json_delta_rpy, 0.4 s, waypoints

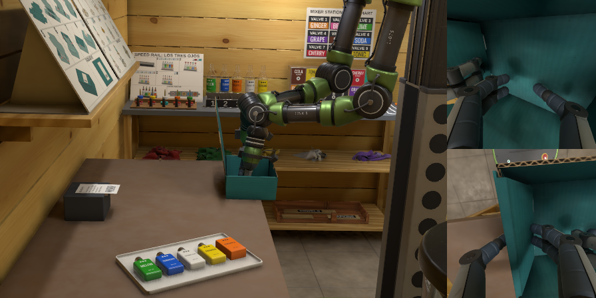R 449 -100 837, 0 5 -100, 2 100 5, 28, tips 0 -24 145, 12 22 147, -12 22 146. L 469 19 831, 14 -48 -87, 10 88 -46, 39, tips 0 28 145, 12 -28 147, -12 -28 147. Base. Camera 629 1788 1422, -5 -96 -27, -100 4 3

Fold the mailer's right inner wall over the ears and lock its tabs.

{"right": {"position": {"x": 0.7, "y": -6.7, "z": -3.4}, "rotation": {"roll": -0.3, "pitch": 0.5, "yaw": -0.1}, "grip": 0.00, "thumb": {"thumb_x": 0.0, "thumb_y": 33.2, "thumb_z": -16.9}, "index": {"index_x": 0.0, "index_y": -25.0, "index_z": -11.0}, "middle": {"middle_x": 0.0, "middle_y": -24.8, "middle_z": -8.9}}, "left": {"position": {"x": -0.8, "y": 1.2, "z": -13.8}, "rotation": {"roll": -0.7, "pitch": 0.2, "yaw": -0.2}, "grip": 0.54, "thumb": {"thumb_x": 0.0, "thumb_y": 29.1, "thumb_z": 2.0}, "index": {"index_x": 0.0, "index_y": -0.7, "index_z": -0.1}, "middle": {"middle_x": 0.0, "middle_y": -0.1, "middle_z": -0.1}}}
